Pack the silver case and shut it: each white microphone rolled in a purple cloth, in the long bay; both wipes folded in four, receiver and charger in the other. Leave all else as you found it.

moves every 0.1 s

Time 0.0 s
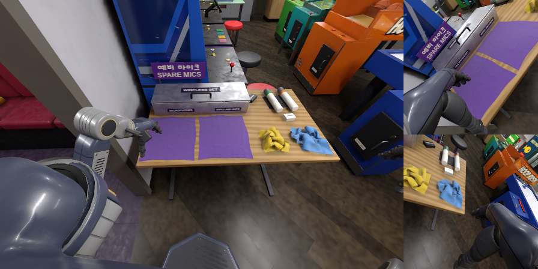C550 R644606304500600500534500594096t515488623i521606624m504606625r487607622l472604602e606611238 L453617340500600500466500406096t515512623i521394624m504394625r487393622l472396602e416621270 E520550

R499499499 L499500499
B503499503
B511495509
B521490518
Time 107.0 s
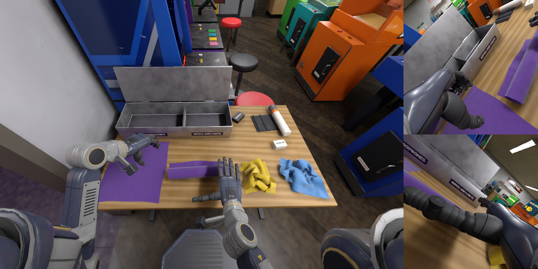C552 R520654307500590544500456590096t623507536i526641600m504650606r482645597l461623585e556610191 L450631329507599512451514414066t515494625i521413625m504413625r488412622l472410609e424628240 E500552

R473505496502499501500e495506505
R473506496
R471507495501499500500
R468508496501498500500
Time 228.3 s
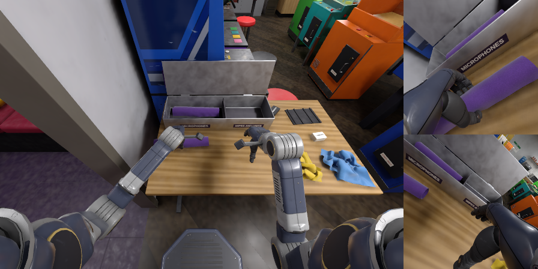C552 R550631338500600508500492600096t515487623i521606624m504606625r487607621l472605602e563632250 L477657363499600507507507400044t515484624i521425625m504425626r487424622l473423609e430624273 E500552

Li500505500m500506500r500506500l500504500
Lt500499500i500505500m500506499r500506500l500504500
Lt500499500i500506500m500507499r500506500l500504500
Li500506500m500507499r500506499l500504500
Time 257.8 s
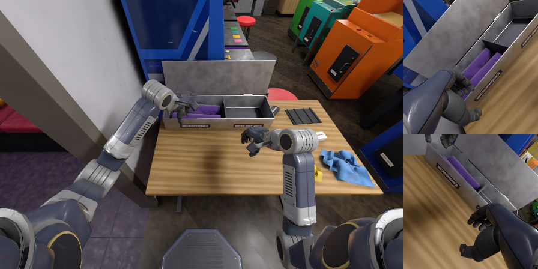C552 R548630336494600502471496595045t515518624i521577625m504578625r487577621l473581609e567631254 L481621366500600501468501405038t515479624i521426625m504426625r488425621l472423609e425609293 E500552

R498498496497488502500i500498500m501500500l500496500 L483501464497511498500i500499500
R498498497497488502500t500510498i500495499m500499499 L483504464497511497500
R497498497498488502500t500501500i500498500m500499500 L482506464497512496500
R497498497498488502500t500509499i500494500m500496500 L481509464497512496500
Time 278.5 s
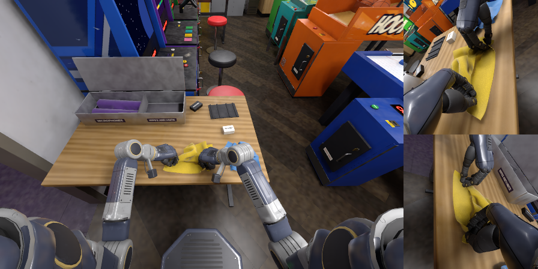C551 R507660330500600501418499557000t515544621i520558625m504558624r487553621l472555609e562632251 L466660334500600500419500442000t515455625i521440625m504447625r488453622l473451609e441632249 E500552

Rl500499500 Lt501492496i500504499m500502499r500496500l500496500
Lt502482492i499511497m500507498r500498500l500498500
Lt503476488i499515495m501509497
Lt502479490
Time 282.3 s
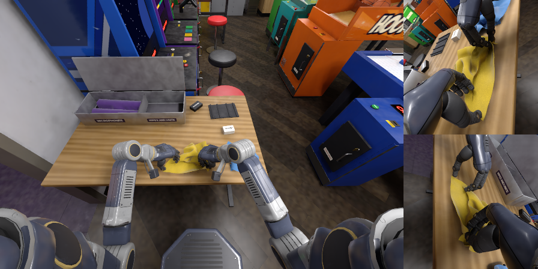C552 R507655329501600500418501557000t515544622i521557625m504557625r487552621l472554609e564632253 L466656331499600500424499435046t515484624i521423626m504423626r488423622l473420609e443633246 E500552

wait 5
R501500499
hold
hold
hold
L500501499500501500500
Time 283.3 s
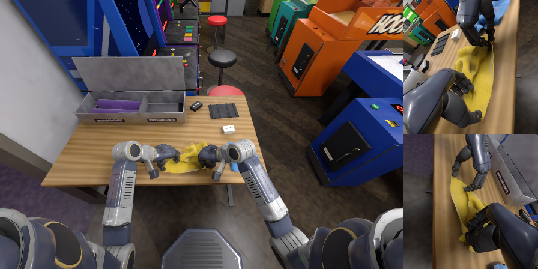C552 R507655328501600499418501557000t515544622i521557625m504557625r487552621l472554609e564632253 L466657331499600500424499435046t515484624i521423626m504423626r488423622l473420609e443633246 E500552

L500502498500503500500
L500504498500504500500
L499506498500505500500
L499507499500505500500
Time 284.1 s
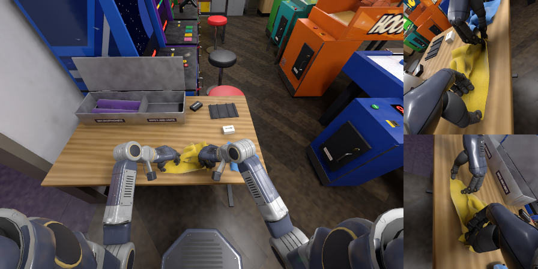C552 R507654329501600500418501557000t515544622i521557625m504557625r487552621l472554609e564632254 L466660331499600500419499442045t515484624i521423625m504423625r488423622l473420609e443633246 E500552

L500506498
Li500499500
hold
Lt501500500m501499501
hold
Lt501496500i500504500m501503501r500504500l500505500
L500506498t500492500i500508500m500507500r500508500l500508500
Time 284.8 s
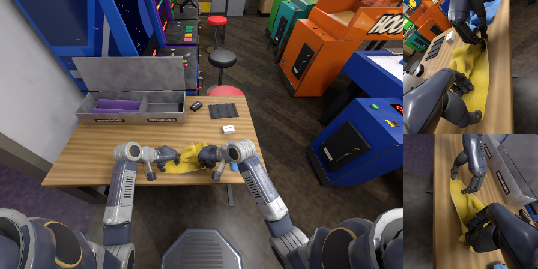C552 R507655329501600500418501557000t515544622i521557625m504557625r487552621l472554609e564632254 L466660331499600501419500442045t515484624i521424625m504424625r488423622l473421609e443633246 E500552

Lt500495500i500502500m500501500r500505500l500506500
Lt501491499i500504500m500501500r500504500l500504500
Lt501488498i500505499m500502500r500503500l500503500
Li500506499
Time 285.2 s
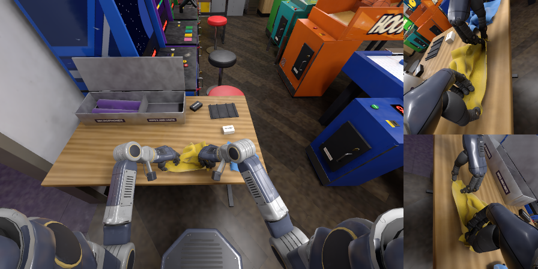C552 R507655329501600500418501557000t515544622i521557625m504557625r487552621l472554609e564632254 L466660331499600500419500442035t515477624i521427625m504427625r488430622l473428609e443633246 E500552

Lt500493499i500506499m500503500r500502500l500502500
Lt500496499i500505499m500503500r500503500l500503500
Lt500497499i500504500m500503500
Lt500497499i500504500r500503500l500503500
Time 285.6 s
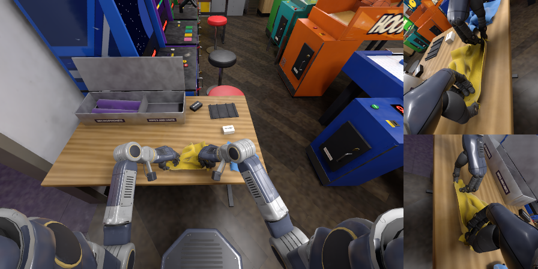C552 R507655329501600500418501557000t515544622i521557625m504557625r487552621l472554609e563632254 L466661331500600501419500442020t516467622i521433624m504431624r488434622l473431609e443633246 E500552

Lt500498500m500502501
Lt500498500i500503500m500502501
Lr500501500l499501500
Lt500498500i500503500m500502501r500502500l499502500
Lt500497500
Li500503500m500502501r500502500l500502500
Lr500502500l500502500
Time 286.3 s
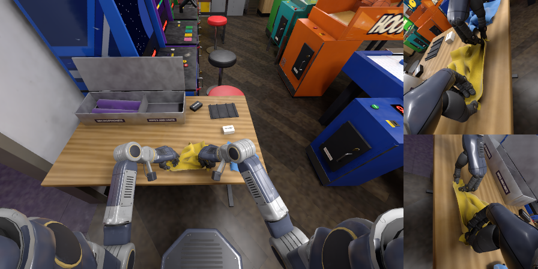C552 R507655329501600500418501557000t515544622i521557625m504557625r487552621l472554609e563632254 L466661331500600500419500442012t516463622i521438624m504435624r488438622l472436609e443633246 E500552

Lt500501500r500502500l500503500
Lt500503501i500500501m500501501r500502500
Lt500502501
Lt501493498i500504499m500503500
Lt502483494i499509497m500506499r500501500l500501500
Lt502481493i499510497
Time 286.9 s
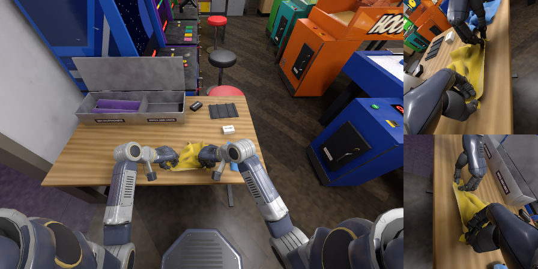C552 R507655329501600500418501557000t515544622i521557625m504557625r487552621l472554609e563632254 L466661331499600500419500442008t516462622i521440624m504437624r488440621l472438609e443633246 E500552

Li500508498m500504499r500502500l500502500
L498504499499500501500i500508498m500503500
Lt502490496i500509498m500503500r500503500l500503500
Li499508498m500503500
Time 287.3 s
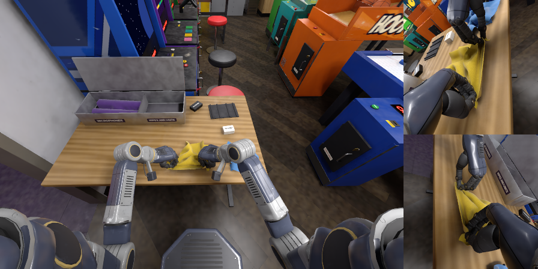C552 R507655329501600500418501557000t515544622i521557625m504557625r487552621l472554609e563632254 L466661331499600500418499442000t516452619i521444624m504443623r488443622l472441609e443633246 E500552

Lt502491496i499509497m500503499r500502500l500502500
Li499509497m500504499r500502500l500502500
Lt502490496l500502500
Li499510497r500502500
Ll500501500
Lt502489496m501504499l500501500
Lt502489495i500511496m501505499r500501500
Ll500501500
Lt502488495r500502500l500502500
Lm500505498
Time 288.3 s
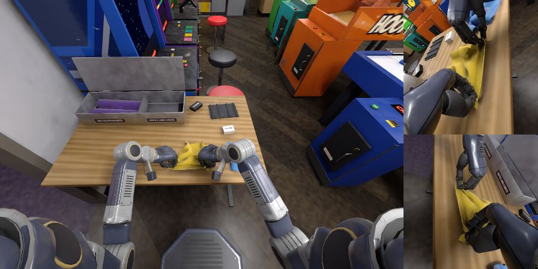C552 R507655329501600500418501557000t515544622i521557625m504557625r487552621l472554609e563632254 L466660331499600500418499442000t516452620i522445624m505444624r488448622l472446609e442633247 E500552

L499505498m500505498
R500499499 Lt502488494i499512496
R500498499500501500500 L499502498
R500496500 L499498498499499500500m500505498
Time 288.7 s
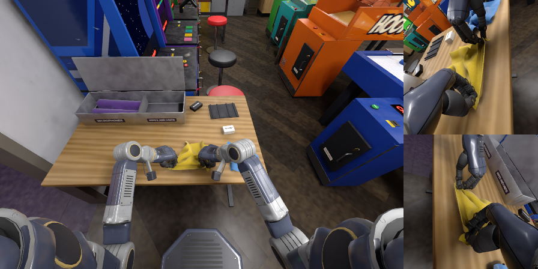C552 R507654329501600499418501557000t515544622i521557625m504557625r487552621l472554609e564632254 L466660331499600499419499442000t516451620i522445625m504446624r488448622l472446609e442633246 E500552

R500493500500502500500 L500493498500498500500t502488494m500505498r500501500l500501500
R501491500 L501487499501498500500i498512495
R501490500501502501500 L501484498i498512495
R500490500 L500484499500499499500t502488494
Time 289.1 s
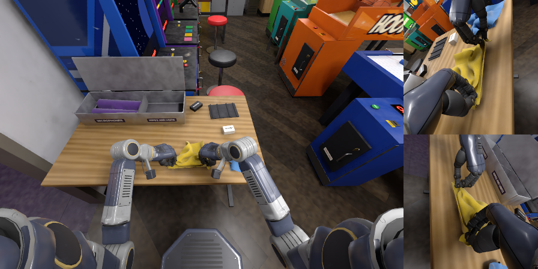C552 R508650329500600500420500560000t515544622i521557625m504557625r487552621l472554609e564631255 L466655331499600500420499440000t515451620i522445625m504447624r488449622l472447609e442632247 E500552

R500491500 L500485499500499499500
R500491500 L500485499
R500491500 L500485499
R500491500 L500485499
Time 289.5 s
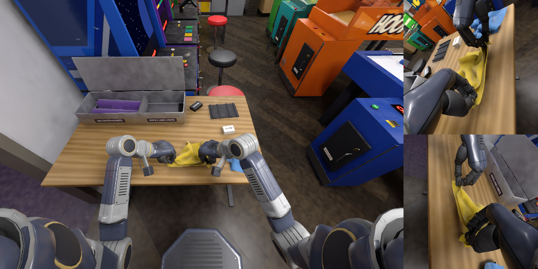C552 R507646329500600500420500560000t515544622i521557625m504557625r487552621l472554609e565631257 L466648331500600500420500439000t515450620i522445625m504447624r488449622l472447609e440632249 E500552

R500492500 L500486498
R500493500 L501488498
R500495500 L500491498
R501496499 L500494499
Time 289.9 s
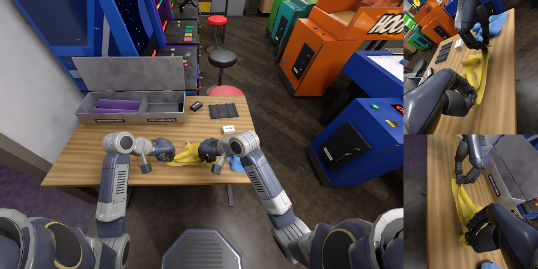C552 R507644330500600500420500560000t515544622i521557625m504557625r487552621l472554609e566630260 L466644330500600500420500439000t515450620i522445625m504447624r488449622l472447609e438632251 E500552

L500497499
R500499499
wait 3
L500499499
R501496499e502496502 L500496499e497496501
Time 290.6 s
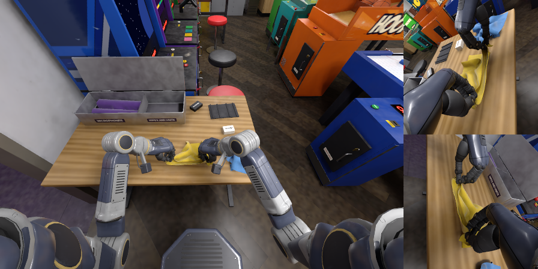C552 R507644330500600500420500560000t515544622i521557625m504557625r487552621l472554609e566630260 L466644330500600500420500439000t515450620i522445625m504447624r488449622l472447609e438632252 E500552

R501491499e502490502 L501491499e498491501
R500485499e501484501 L500485499e499485500
R500480499e500480502 L500480499e499480501
R500475499e500478504 L500475499e498478503
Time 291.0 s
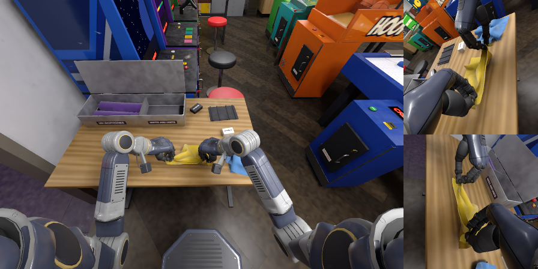C552 R508643330500600500420500560000t515544622i521557625m504557625r487552621l472554609e567630260 L466643330500600500420500439000t515450620i522445625m504447624r488449622l472447609e437632252 E500552

R500474499e501478505 L501474499e498478504
R500477499e501479503 L500477499e499479502
R500480499e500480501 L500479499e499480501
R500480499e500480501 L500480499e499480501
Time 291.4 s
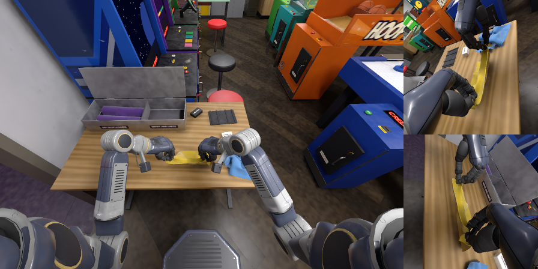C552 R507642330500600500420500560000t515544622i521557625m504557625r487552621l472554609e567629261 L466642330500600500420500439000t515450620i522445625m504447624r488449622l472447609e437630253 E500552

R501479499e500480502 L500479499e499480501
R501480499e500480501 L500480499e500480501
R500480499e500480501 L500480499e500480501
R500480499e500480501 L500480499e499480501
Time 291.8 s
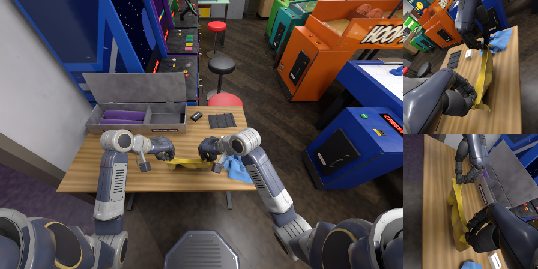C552 R507642329500600500420500560000t515544622i521557625m504557625r487552621l472554609e567630261 L466641330500600500420500439000t515450620i522445625m504447624r488449622l472447609e437631253 E500552

R500482499e500480500 L500481499e500480500
R501481499e500480501 L501481499e500480500
R501481499e500480501 L501481499e500480500
R500480499e500480501 L500480499e499480501
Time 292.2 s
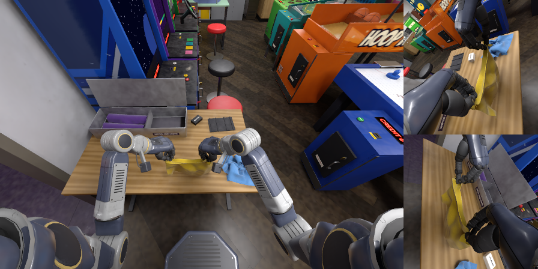C552 R508642330500600500420500560000t515544622i521557625m504557625r487552621l472554609e567630261 L466642330500600500420500439000t515450620i522445625m504447624r488449622l472447609e437631253 E500552

R500480499e500480501 L500480499e499480501
R500480499e499480501 L500481499e500480500
R500484499e499481498 L500484499e502480498
R500491499e499486497 L500490499e503485497
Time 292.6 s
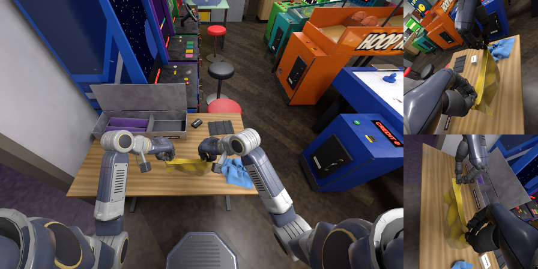C552 R507643330500600500420500560000t515544622i521557625m504557625r487552621l472554609e567630261 L466643330500600500420500439000t515450620i522445625m504447624r488449622l472447609e437631252 E500552

Re499494499 Le501494499
hold
hold
hold
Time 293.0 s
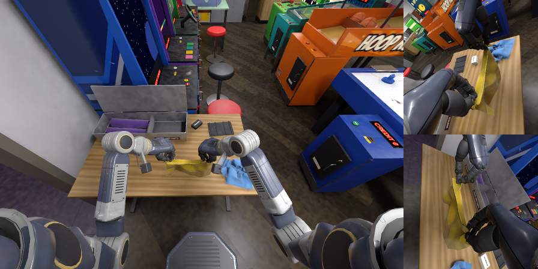C552 R507644330500600500420500560000t515544622i521557625m504557625r487552621l472554609e566630260 L466643330500600500420500439000t515450620i522445625m504447624r488449622l472447609e437632252 E500552

hold
hold
hold
hold
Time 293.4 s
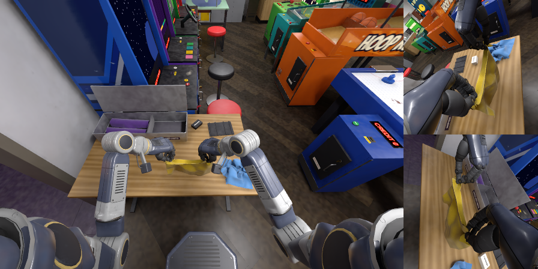C552 R507644330500600500420500560000t515544622i521557625m504557625r487552621l472554609e567630260 L466643330500600500420500439000t515450620i522445625m504447624r488449622l472447609e437632252 E500552

hold
hold
hold
hold
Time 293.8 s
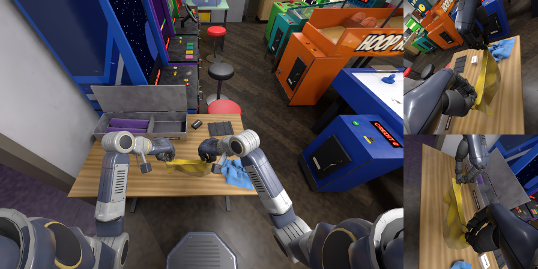C552 R507644330500600500420500560000t515544622i521557625m504557625r487552621l472554609e567630260 L466643330500600500420500439000t515450620i522445625m504447624r488449622l472447609e437632252 E500552

hold
hold
hold
hold
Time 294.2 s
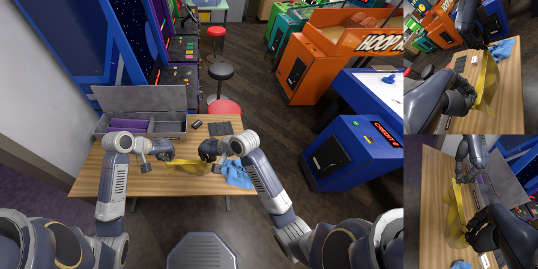C552 R507644330500600500420500560000t515544622i521557625m504557625r487552621l472554609e567630260 L466643330500600500420500439000t515450620i522445625m504447624r488449622l472447609e437632252 E500552

hold
hold
hold
hold
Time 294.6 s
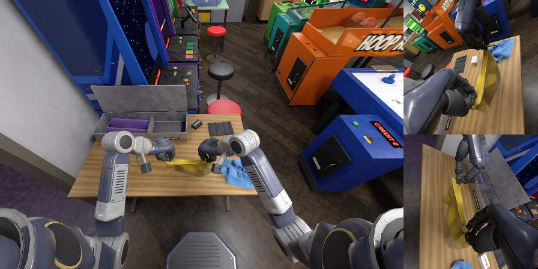C552 R507644330500600500420500560000t515544622i521557625m504557625r487552621l472554609e567630260 L466643330500600500420500439000t515450620i522445625m504447624r488449622l472447609e437632252 E500552

hold
hold
R498499492 L498500492
R496499484500501500500 L496500484500499500500
R494500476 L494499476500498500500
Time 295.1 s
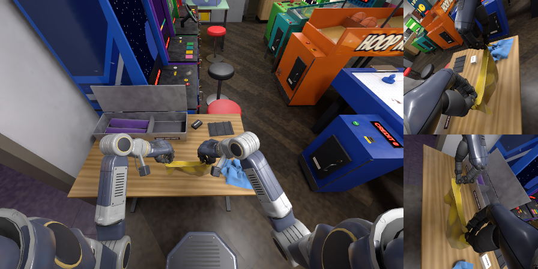C552 R507644326500600500420500560000t515544622i521557625m504557625r487552621l472554609e565631257 L465644327500600500421500439000t515450620i522445625m504447624r488449622l472447609e440632248 E500552

R492500471500502500500 L492499470500498500500
R492500470 L492501469500498501500
R493501471500502500500 L494501471500498501500
R496501473500502499500 L496502473500498500500
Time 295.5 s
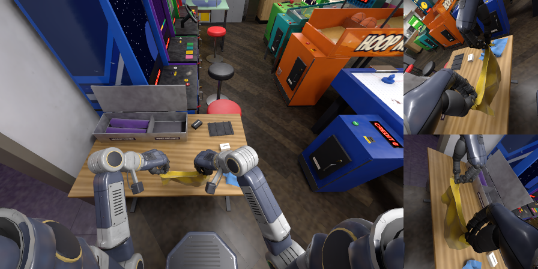C552 R503644315500600500422500562000t515544622i521557625m504557625r487552621l472554609e558633244 L462644315500600501423500436000t515450620i522445625m504447624r488449622l472447609e453632238 E500552

R498502475 L498503474
R500508474500501500500 L500508474500499500500
R500514474 L500513474
R500519476500500500500 L500519475
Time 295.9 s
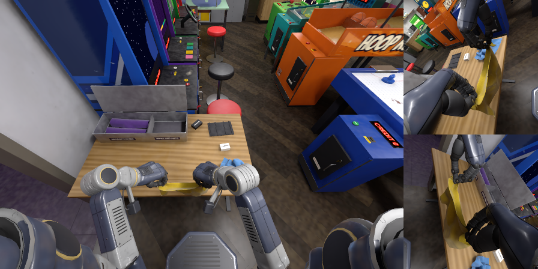C552 R503647304500600500423500564000t515544622i521557625m504557625r487552621l472554609e548630224 L461647304500600501424501435000t515450620i522445625m504446624r488449622l472447609e467628227 E500552

R500523480 L500523479e530484481
R501525487 L500525487e522487487
R501526493 L500525494e513492492
R500526497 L501526497e508495495
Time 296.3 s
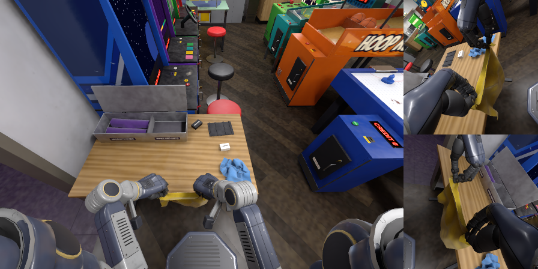C551 R503657298500600500423500564000t515544622i521557625m504557625r487552621l472554609e543624212 L461657298500600501424501435000t515450620i522445625m504446624r488449622l472447609e477623221 E500552

R500526499 L500527498e506496496
R500527499 L500528498e504496498
R500528498 L500528498e503497499
R500526498 L500526499e502499500
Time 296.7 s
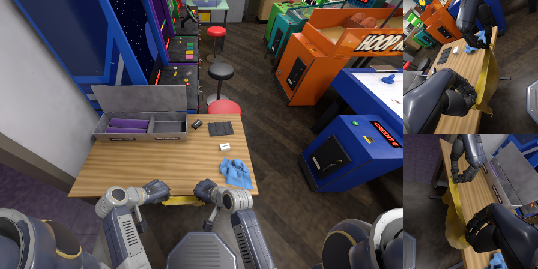C552 R503669298500600500423500564000t515544622i521557625m504557625r487552621l472554609e542623209 L461669297500600500424500435000t515450620i522445625m504447624r488449622l472447609e479622220 E500552

R500523499 L500523499e501500500
R500518499 L500518499
R501513500 L501513499
R500507500 L500506500
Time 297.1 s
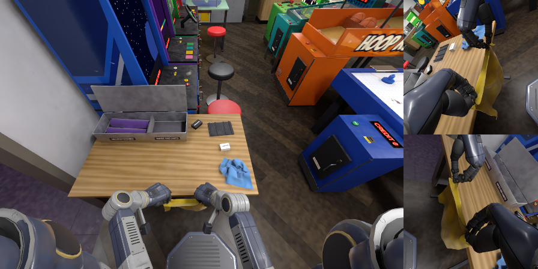C552 R503679297500600500423500564000t515544622i521557625m504557625r487552621l472554609e542623209 L461679297500600500424500435000t515450620i522445625m504447624r488449622l472447609e480622220 E500552

L500501500
R500499499
hold
L500500499
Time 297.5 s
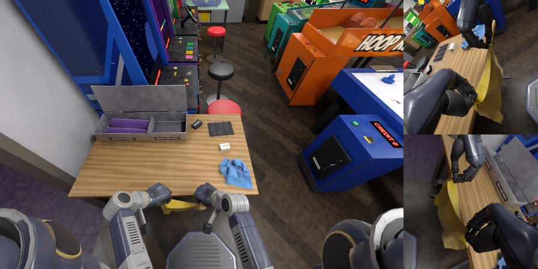C552 R503679297500600500423500564000t515544622i521557625m504557625r487552621l472554609e542623209 L461679297500600501424500435000t515450620i522445625m504447624r488449622l472447609e479622220 E500552

hold
hold
hold
hold
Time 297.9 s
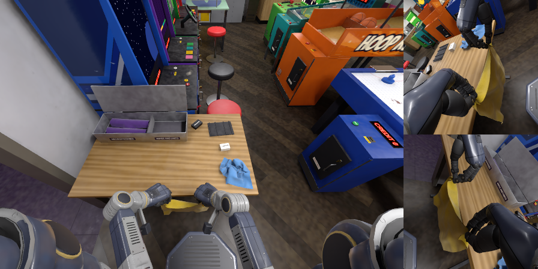C552 R503679297500600500423500564000t515544622i521557625m504557625r487552621l472554609e542623209 L461679297500600501424500435000t515450620i522445625m504447624r488449622l472447609e479622220 E500552

hold
hold
hold
hold
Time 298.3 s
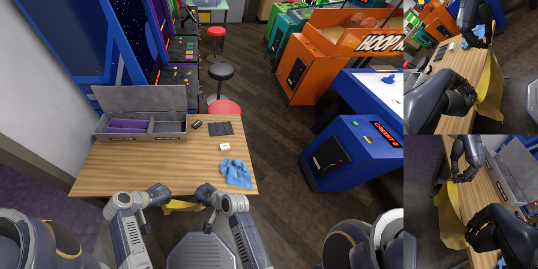C552 R503679297500600500423500564000t515544622i521557625m504557625r487552621l472554609e542623209 L461679297500600501424500435000t515450620i522445625m504447624r488449622l472447609e479622220 E500552

hold
hold
hold
hold
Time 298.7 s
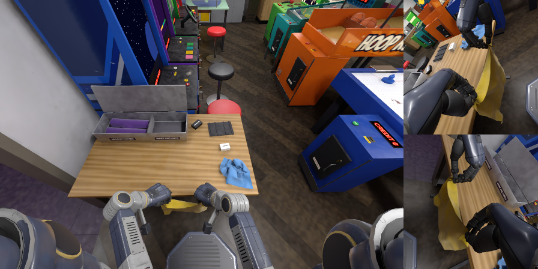C552 R503679297500600500423500564000t515544622i521557625m504557625r487552621l472554609e542623209 L461679297500600501424500435000t515450620i522445625m504447624r488449622l472447609e479622220 E500552

hold
hold
hold
hold
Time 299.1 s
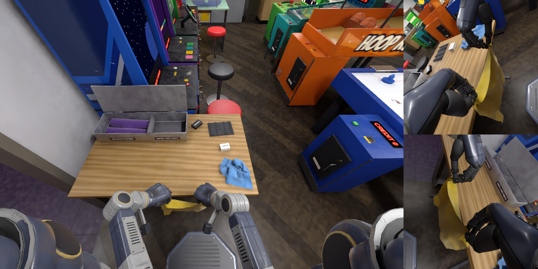C552 R503679297500600500423500564000t515544622i521557625m504557625r487552621l472554609e542623209 L461679297500600501424500435000t515450620i522445625m504447624r488449622l472447609e479622220 E500552

hold
hold
hold
hold
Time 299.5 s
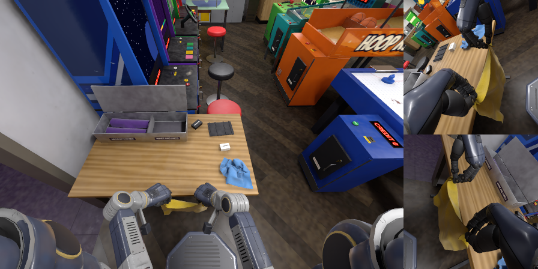C552 R503679297500600500423500564000t515544622i521557625m504557625r487552621l472554609e542623209 L461679297500600501424500435000t515450620i522445625m504447624r488449622l472447609e479622220 E500552

hold
hold
hold
R500500500 L500500500
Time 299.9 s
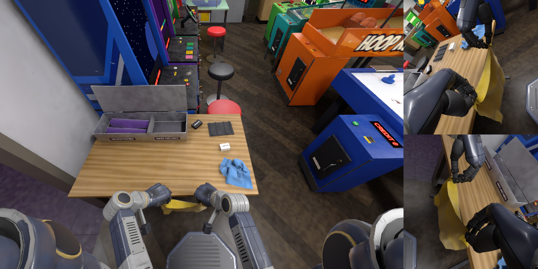C552 R503679297500600500423500564000t515544622i521557625m504557625r487552621l472554609e542623209 L461679297500600501424500435000t515450620i522445625m504447624r488449622l472447609e479622220 E500552

R500503503 L500503503
R500507506 L500507506
R500512511 L500511511
R500514515 L500514515
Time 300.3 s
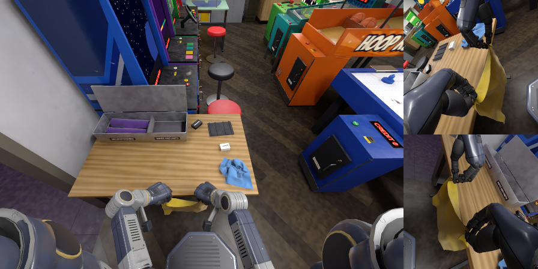C551 R503682300500600500423500564000t515544622i521557625m504557625r487552621l472554609e543624212 L461682300500600500424500435000t515450620i522445625m504447624r488449622l472447609e477623221 E500552

R500513516 L500513517
R500510517 L500509517
R500506518 L500506517
R500503518 L500504518
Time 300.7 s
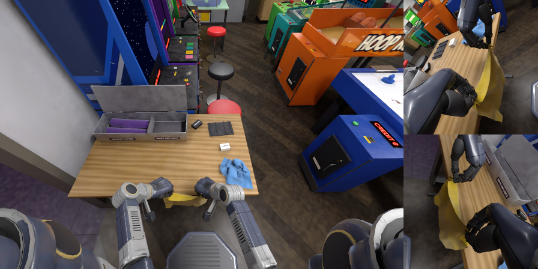C552 R503687308500600500423500564000t515544622i521557625m504557625r487552621l472554609e546628220 L461687308500600500424500435000t515450620i522445625m504447624r488449622l472447609e471627225 E500552

R500502519 L500502519
R501503520 L500502520
R500502521 L500502521
R500501521 L500501521500500500500
